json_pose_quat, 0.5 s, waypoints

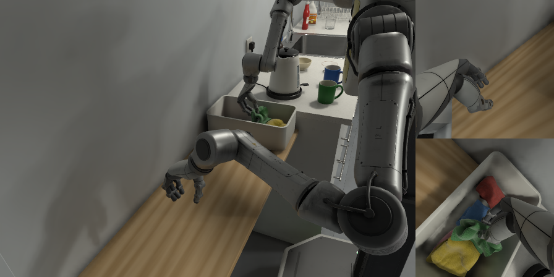R 477 -257 111, -55 0 -84, 84 0 -55, 6, tips 17 40 135, 24 62 135, 6 62 135, -11 58 132. L 481 430 205, 0 0 -100, -99 14 0, 40, tips 14 -23 134, 25 -78 136, 7 -79 135, -11 -79 131. Camera 139 1014 818, 35 -77 -54, -92 -38 -6
{"right": {"position": [0.477, -0.257, 0.111], "rotation": [0.200, -0.678, -0.677, 0.202], "gripper": 0.006, "thumb": [0.017, 0.040, 0.135], "index": [0.024, 0.062, 0.135], "middle": [0.006, 0.062, 0.135], "ring": [-0.011, 0.058, 0.132]}, "left": {"position": [0.481, 0.430, 0.205], "rotation": [0.001, 0.657, -0.754, 0.002], "gripper": 0.040, "thumb": [0.014, -0.023, 0.134], "index": [0.025, -0.078, 0.136], "middle": [0.007, -0.079, 0.135], "ring": [-0.011, -0.079, 0.131]}}

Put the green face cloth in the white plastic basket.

{"right": {"position": [0.494, -0.257, 0.097], "rotation": [0.200, -0.678, -0.678, 0.203], "gripper": 0.000, "thumb": [0.019, 0.061, 0.126], "index": [0.023, 0.051, 0.131], "middle": [0.006, 0.058, 0.133], "ring": [-0.011, 0.057, 0.131]}, "left": {"position": [0.480, 0.429, 0.203], "index": [0.025, -0.079, 0.136]}}
